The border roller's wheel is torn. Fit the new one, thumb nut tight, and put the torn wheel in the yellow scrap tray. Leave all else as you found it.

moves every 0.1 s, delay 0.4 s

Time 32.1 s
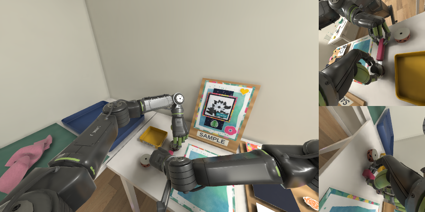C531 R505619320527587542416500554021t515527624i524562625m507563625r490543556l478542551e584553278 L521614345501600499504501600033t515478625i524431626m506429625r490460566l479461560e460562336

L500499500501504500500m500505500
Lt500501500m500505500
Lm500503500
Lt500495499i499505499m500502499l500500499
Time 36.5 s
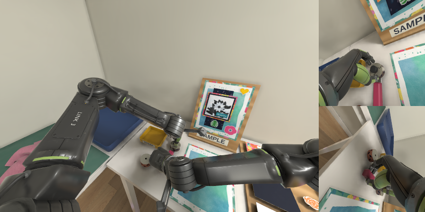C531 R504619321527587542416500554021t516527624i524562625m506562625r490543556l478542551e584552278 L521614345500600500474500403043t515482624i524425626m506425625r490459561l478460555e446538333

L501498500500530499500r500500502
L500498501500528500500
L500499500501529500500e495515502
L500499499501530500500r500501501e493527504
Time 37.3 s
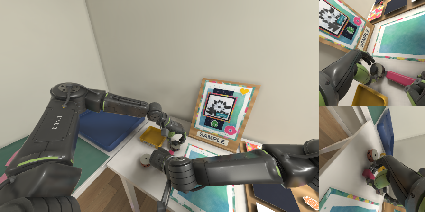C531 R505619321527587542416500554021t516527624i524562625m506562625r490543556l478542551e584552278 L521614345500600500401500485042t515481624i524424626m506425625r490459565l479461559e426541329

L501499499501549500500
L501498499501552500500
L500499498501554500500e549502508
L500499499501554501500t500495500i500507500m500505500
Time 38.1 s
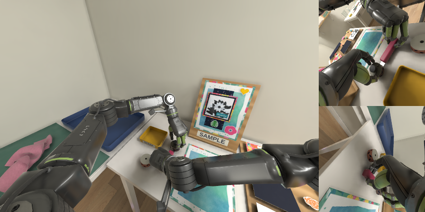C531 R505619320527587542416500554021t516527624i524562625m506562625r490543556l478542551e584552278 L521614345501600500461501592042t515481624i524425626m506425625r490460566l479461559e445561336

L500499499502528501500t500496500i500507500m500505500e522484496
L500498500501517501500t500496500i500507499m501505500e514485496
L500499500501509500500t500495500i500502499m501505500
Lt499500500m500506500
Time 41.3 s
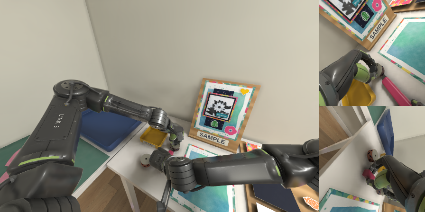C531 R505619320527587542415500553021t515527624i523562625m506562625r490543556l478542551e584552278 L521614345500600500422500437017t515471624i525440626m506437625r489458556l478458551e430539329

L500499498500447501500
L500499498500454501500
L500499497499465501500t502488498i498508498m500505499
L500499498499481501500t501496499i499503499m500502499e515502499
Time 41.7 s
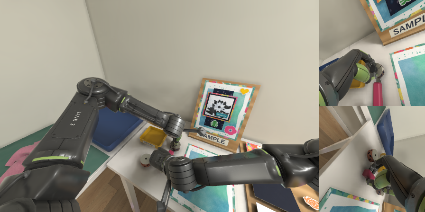C531 R505619321527587542416500554021t515527624i523562625m506562625r490543556l478542551e584552278 L521614345501600499493500400017t515471624i525440626m506438625r489458556l478458551e445538333

Rt503523492 L500499498500497500500t500501500i500499500m500499500
L500499498500513500500t500503500i500497500m500497500
L500499499500526500500t500505500i500496500m500495500
L499499499501538500500t499512500i501485499m500489500r500502503l500500502e469494500
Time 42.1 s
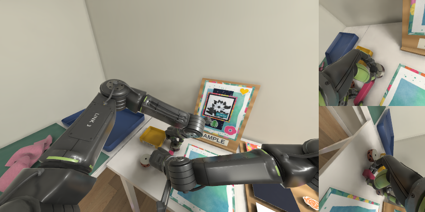C531 R504619320527587542416500554021t516527624i523562625m506562625r490543556l478542551e584552278 L521614345500600500551500414018t516471624i525439626m506437625r489458556l478458551e462540333

L500499499501548500500t499509500i499487499r500502506l501502505
L500498499500552500500t500504500i499491499r501502506l500501503e452500497
L500498499500552500500i499499500r500500503l501502505
L500498499501552500500t500499500r500500502e454504492
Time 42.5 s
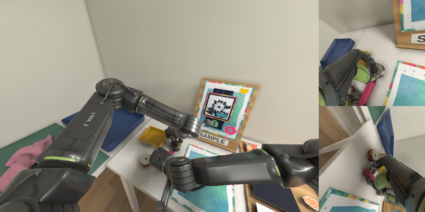C531 R504619321527587542416500554021t516527624i523562625m506562625r490543556l478542551e584552278 L521614345500600500528500404026t516476624i525435626m506433625r489458556l478458551e459539333

L500499499501551500500r500500502l501501504e463501491
Rt502523493 L500498499500543499500r500500502l500500502e476498492
L501498500500534499500r500500502
L501499500500529500500r500500502l500500501
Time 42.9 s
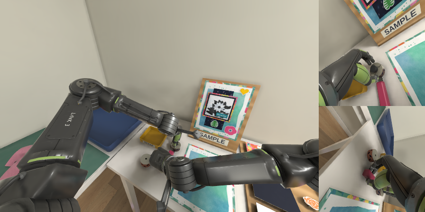C531 R505619321527587542416500554021t515527624i523562625m506562625r490543556l478542551e584552278 L521614345499600500452499412042t515482624i524424625m506425625r490460562l478460556e440539332

L500499500500528500500
L500498500501529500500e493523503
L500499500501530500500e492535505
L499500499500530500500e496535505
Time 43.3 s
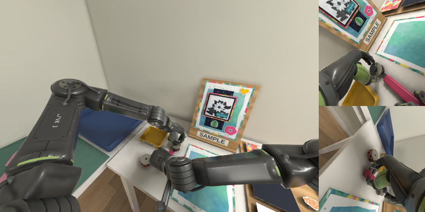C531 R505619321527587542416500554021t515527624i523562625m506562625r490543556l478542551e584552278 L521614345499600500410499456042t515482624i524425625m506425625r490460565l478461559e428538329

L500499499500534500500e504535506
L500498499501540500500e515538509
Re501503500 L500499499501546500500
L501499499501550500500
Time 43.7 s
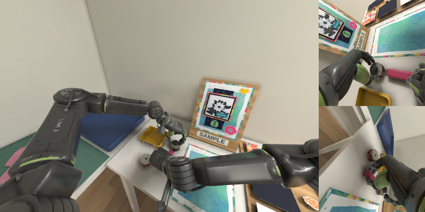C531 R505619321527587542416500554021t515527624i523562625m506562625r490543556l478542551e584552278 L521614345499600500400499498042t515482624i524425625m506425625r490460566l479461560e426546330

L501499498500552500500
L501498498500553500500e550501507
L501499499501553500500t500495500i500505500m500505500e553495504
L501498499502554500500
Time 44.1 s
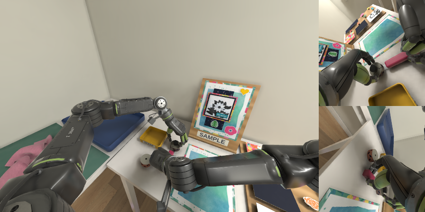C531 R505619321527587542416500554021t515527624i523562625m506562625r490543556l478542551e585553278 L521614345500600500418500557042t515482624i524425625m506425625r490460566l479461560e432560333

L500499499502551501500t500495500i500505500m500505500e548493498
L500499499502546501500t500496500i500505500m500505500
Re500499500 L500498500502537501500t500496500i500505500m500505500e529485495
L500498500501525501500t500496500i500505500m500505500e519482495
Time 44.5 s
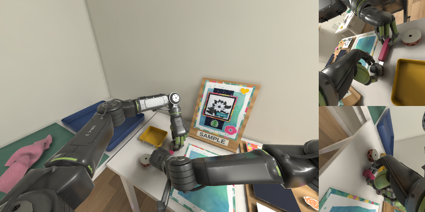C531 R505619320527587542416500554021t515527624i523562625m506562625r490543556l478542551e584553278 L521614345501600499484501599037t515480624i524428625m506427625r490460566l479461560e452562336

L500498499501515501500t500496500i500505500m500505500
L500499499501508500500t500496500i500505500m500505500e505493498
Lt499500500i500505500m500505500
Lt500498500i499501500m500501500
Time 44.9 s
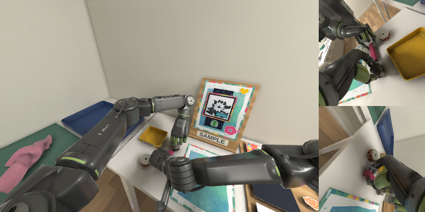C531 R504619320527587542416500554021t515527624i523562625m506562625r490543556l478542551e584553278 L521614345501600499541500591027t515475624i524433625m506433625r490460566l479461560e468558335

Lt500492498i499503499m500502499r500500499l500500499
L501499499500497500500t501486496i499505498m500504497r500500497l501500497
L501499499500490500500t501484496i499507498m500506497
L500499499500482500500t501486496i499507497m500507497r500500497l501499497
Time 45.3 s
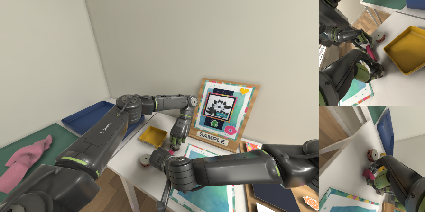C531 R504619321527587542416500554021t515527624i523562625m506562625r490543556l478542551e584553278 L521614345501600500554500584021t515474625i524438626m506438626r490460566l479461560e471554334

L499499499500472500500t502486496i498508497m499508497r500500497l501500497
L500498499500462500500l500500498e473501504
L500498499500455500500r500500497l500500498
L500498499500450500500m500507498l500500498e455500502
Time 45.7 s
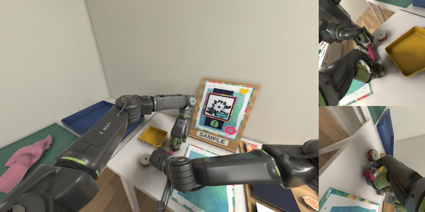C531 R504619320527587542416500554021t515527624i523562625m506562625r490543556l478542551e584553278 L521614345500600500545500589018t515471624i524438626m507437625r490460563l479461557e470555334

L500498499499447499500i499508498r500499497l500499498
L500498499499447499500l500499498e450495496
L500498499500447500500m500507497
L500498499500449500500r500499499l500499499
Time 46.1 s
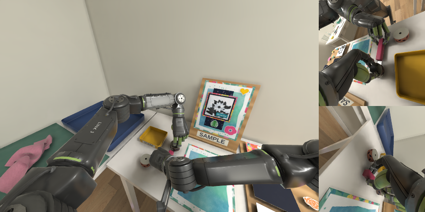C531 R504619321527587542416500554021t515527624i523562625m506562625r490543556l478542551e584553278 L521614345500600501486499599018t515471624i524438625m506438625r490460560l479460554e459556336

L501498498500452499500e465485489
L501498498500454499500e476475489
L501498499500461499500r499499499l500499499
L501498499500468499500e496474493
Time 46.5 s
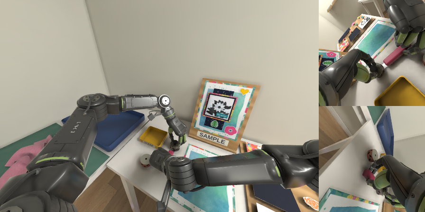C531 R505619320527587542416500554021t515527624i523562625m506562625r490543556l478542551e584553278 L521614345499600500420499560018t515471624i524438626m506438625r490459557l478459552e438554334

L501498499499471499500
L501498498499472500500e504480496
L501499497499472500500e502495499
L501499498500471500500e499507502
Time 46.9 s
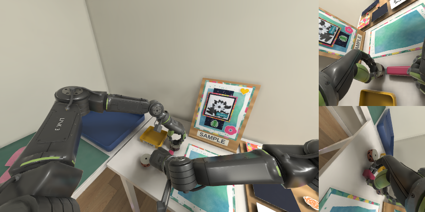C531 R505619321527587542416500554021t515526624i523562625m506562625r490543556l478542551e585553278 L521614345499600501400499500018t515471624i524438625m506438625r490458556l478458551e427545330

L500499499500470500500
L500499500500466500500
L501499499500459500500t504486497m499508497r500499500
L502498499500453500500
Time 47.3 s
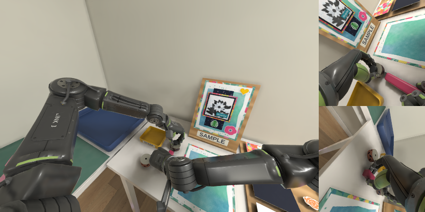C531 R505619320527587542416500554021t515526624i523562625m506562625r490543556l478542551e584553278 L521614345500600500408499460018t514471624i524438625m506437625r490458556l478458551e428537328

L501499499500450500500e543495508
L501499499499447500500
L501499499499446501500e553497503
L500499498500449501500
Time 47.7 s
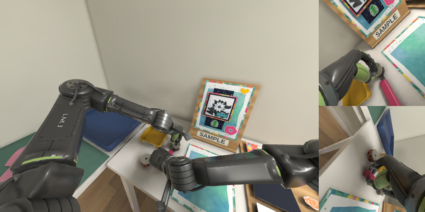C531 R505619320527587542416500554021t515526624i523562625m506562625r490543556l478542551e584553278 L521614345500600500444500417018t515471624i524438626m506437625r490457556l478458551e433539330

L500499498500457501500
L500499498499468501500t501490497i499506498m500505498
Lt500498500i500501500m500501500
L500499498500502500500t500502500i500498500m500498500
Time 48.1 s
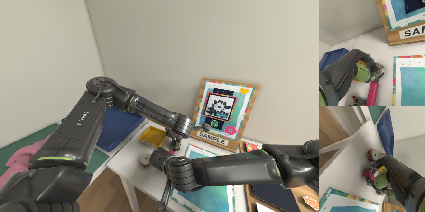C531 R505619321527587542416500554021t515526624i523562625m506562625r490543556l478542551e584553278 L521614345500600500518500402018t516471625i524438626m505438625r490457556l478458551e452538333

L500499498500517500500t500504500i500496500m500496500e489495500
L500499499500529501500t500506500i500492500m500493500r500500501l500500501
L500499499501541500500t500510500i500488500m500488500r500502503l501502503
L499499499501549500500t500507500i500491500m501491500r500502506l501503504e455498499
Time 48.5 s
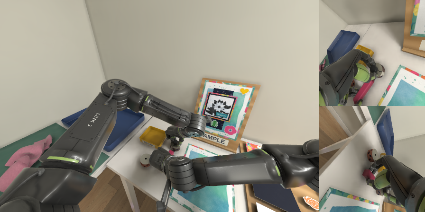C531 R504619321527587542416500554021t515526624i523562625m506562625r490543556l478542551e584553278 L521613345500600500552500414020t515472625i524437626m505437626r490457556l478458551e463540333

L499498499500553500500r500501504l500501503
L500498499500553500500r500500502l500500502e449505494
L500499499501552500500r500500502l500500502
L500499499500549500500e468499491
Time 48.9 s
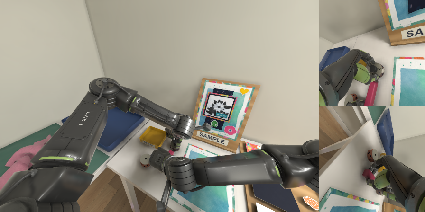C531 R504619321527587542416500554021t515526624i523562625m506562625r490543556l478542551e584553278 L521614345500600500504500400038t515480625i524427626m505428625r490458558l478459553e454538333

L501498499500540499500t500499500r500500502e481493492
Rt502524493i499487496 L501497500500532499500r500500502l501500502
L500498500500529499500r500500502
L500498500501529499500r500500502e493515501
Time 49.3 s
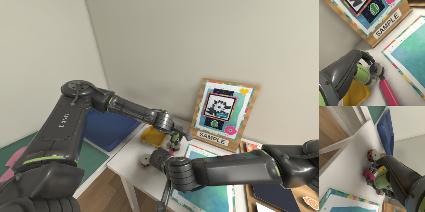C531 R505619321527587542416500554021t515526624i523562625m506562625r490543556l478542551e584553278 L521614345498600500432499427043t515482625i524425626m506425625r490459562l478460556e434540331

L500499500501529500500l500500501e493527504
L500500500500529500500r500501501e495532505
L500499499500530500500e501533506
L500499498501536500500l501501501e507538507
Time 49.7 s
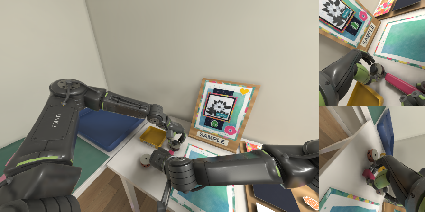C531 R505619321527587542416500554021t515527624i524562626m506562625r490543556l478542551e584553278 L521614345500600500405500469042t515481625i524425626m506425625r490459565l479460558e427538329

L500499499501543500500e518537509
L500500499501547500500
L501499499501551500500
L501498499501553500500
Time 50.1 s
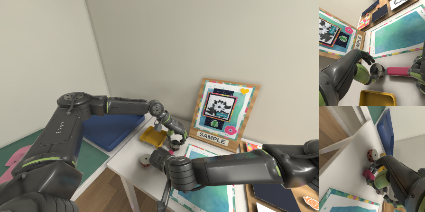C531 R505619321527587542416500554021t515527624i524562626m506562625r490543556l478542551e584553278 L521614345500600500401500514042t515481625i524425626m506425625r490460566l478460559e426550331

L501499498501554501500e552499506
L500499498501553501500t500494500i499506500m500505500e553492503
L500498499501553501500
L500499499502550501500t500494500i500506500m500505500
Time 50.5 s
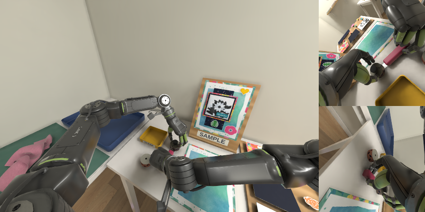C531 R505619320527587542416500554021t515527624i524562626m506562625r490543556l478542551e584553278 L521614345501600500436500576042t515481625i524425626m506425625r490460566l479461560e438562335

Re500499500 L500499499502543501500t500495500i500507500m500505500e535490495
L500499500501533501500t500495500i500506500m500505500e527482495
L500498500501522500500t500495500i500507500m500505500e516483496
L500498499501513500500t499494500i500507500m500505500
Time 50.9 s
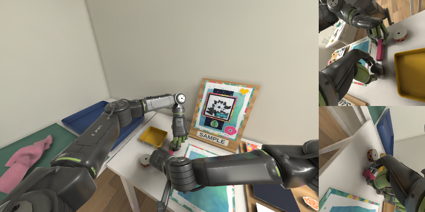C531 R504619320527587542416500554021t515527624i524562626m506562625r490543556l478542551e584553278 L521614345501600499509501600032t515476625i523430626m506429625r490460566l479461560e460561336

Lt499500500i500502500m500505500
Lt499500499i500501499m500506500
Lt500492498i499506498m500502499
Lt501486497i499509498m500503498r500499498l500499498
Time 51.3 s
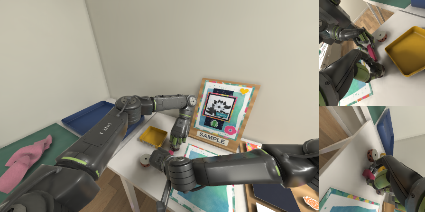C531 R504619320527587542416500554021t515527624i524562626m506562625r490543556l478542551e584552278 L521614345501600499549500587023t516472625i524436626m506434625r490460566l479461560e470556334

L501499499501496500500i499508498r500500497l501500497
L500499499500489500500t501486497m500504498r500500497l501500497
L500499499500479500500i498508498r500500497l501500497e488501502
L500499499500469500500m499505498r500500497
